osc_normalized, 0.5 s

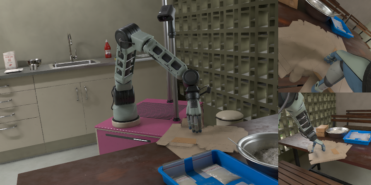R 554 533 29, -17 2 -99, 93 33 -15, 76, tips 13 -5 105, 17 84 105, 3 84 106, -11 84 102, -23 84 88. Camera 1699 931 478, -83 -51 -22, -50 86 -8

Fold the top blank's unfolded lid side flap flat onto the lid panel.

[0.014, -0.009, -0.032, -0.029, 0.083, -0.037, -0.89, 0.000, 0.000, 0.000, 0.000, 0.000, 0.000, 0.000, 0.000, 0.000, 0.000, 0.000, 0.000, 0.000, 0.000, 0.000]
